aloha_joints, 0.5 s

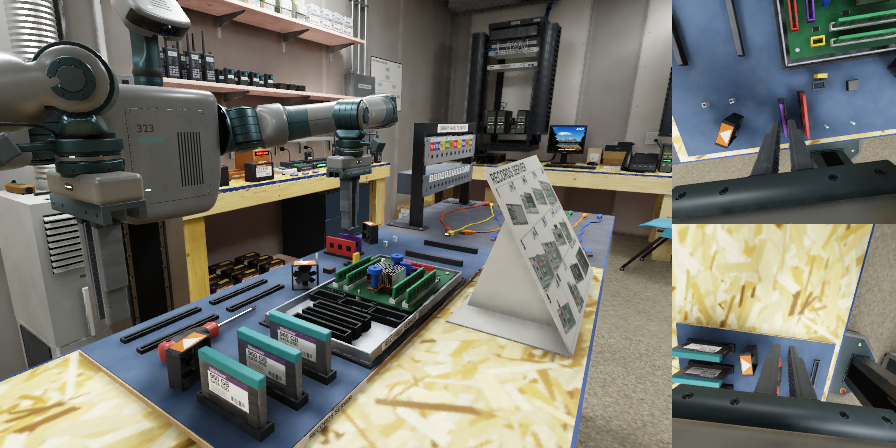R joints 86 58 -75 120 -86 101 -30, 508 -305 108, 0 0 -100, -100 -5 0, 13. L joints 106 63 -102 138 97 -86 -102, 415 289 87, 0 0 -100, 6 -100 0, 13. Torso joints 635. Camera 993 -475 325, -61 75 -24, 78 63 0
[1.849, 1.091, -1.778, 2.405, 1.685, -1.499, -1.787, 0.11, 1.509, 1.007, -1.315, 2.102, -1.496, 1.760, -0.523, 0.11, 0.635]

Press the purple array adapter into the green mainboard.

[1.784, 1.085, -1.836, 2.402, 1.579, -1.441, -1.780, 0.11, 1.507, 1.007, -1.316, 2.103, -1.498, 1.758, -0.523, 0.11, 0.636]
